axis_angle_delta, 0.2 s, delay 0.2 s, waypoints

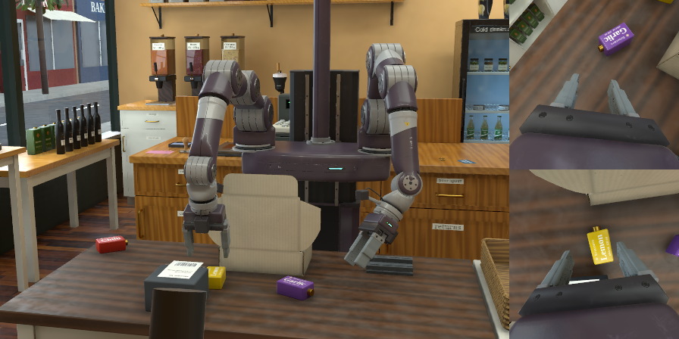R 474 -212 89, -27 -2 -96, -7 100 0, 80. L 464 152 84, 44 -50 -75, -87 -44 -22, 54. Base. Camera 1959 245 593, -96 -22 -19, -22 98 -1

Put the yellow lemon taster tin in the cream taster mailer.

right position: 0.5 0.9 -0.3; rotation: -0.07 -0.29 0.95 3.1
left position: 0.0 -0.1 0.0
base: 0.0 0.0 0.0
